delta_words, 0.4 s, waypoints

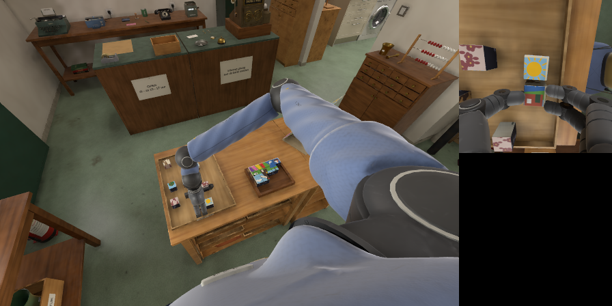R -155 915 410, 0 100 0, 34 0 -94, 32, tips 0 -29 159, 15 26 160, -15 26 160. Base. Head -28 50. Camera 959, 0 77 64, 100 0 0

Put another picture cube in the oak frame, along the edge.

R right 4 up 37 away 2 ccw 1 close 15t500504499i500497499m500497499 B500500500 E500500
